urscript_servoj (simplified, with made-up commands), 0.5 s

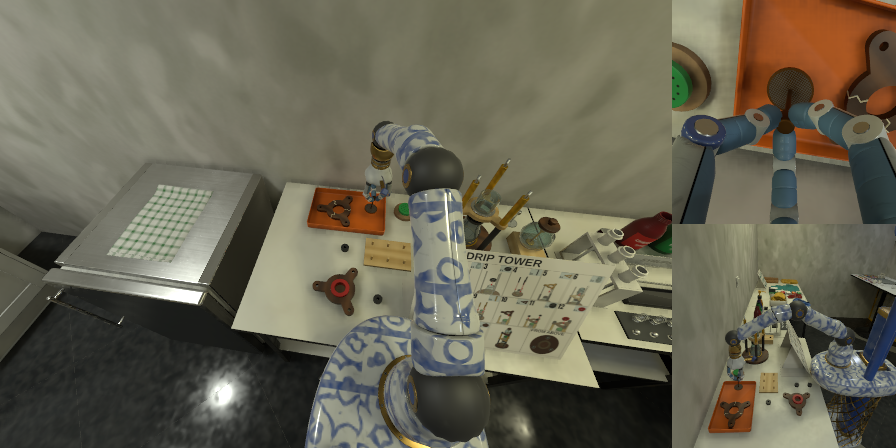R joints -8 55 5 63 -5 62 -59, 648 110 109, 0 0 -100, 30 95 0, 7, tips 0 -11 146, 11 6 146, -10 6 146. Torso joints 579. Base. Head 8 53. Camera 14 161 775, 59 8 -80, 14 -99 0
servoj([-0.1400, 0.9654, 0.0898, 1.1010, -0.0859, 1.0836, -1.0347])
rq_move(242)
set_thumb([0.000, -0.011, 0.146])
set_index([0.011, 0.006, 0.146])
set_middle([-0.010, 0.006, 0.146])
set_torso([0.579])
set_base([0.000, 0.000, 0.0000])
set_head([0.1398, 0.9275])

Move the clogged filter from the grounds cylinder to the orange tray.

servoj([-0.1364, 0.9671, 0.0903, 1.1104, -0.0864, 1.0679, -1.0373])
rq_move(255)
set_thumb([0.001, 0.002, 0.139])
set_index([-0.008, -0.006, 0.133])
set_middle([0.006, -0.003, 0.136])
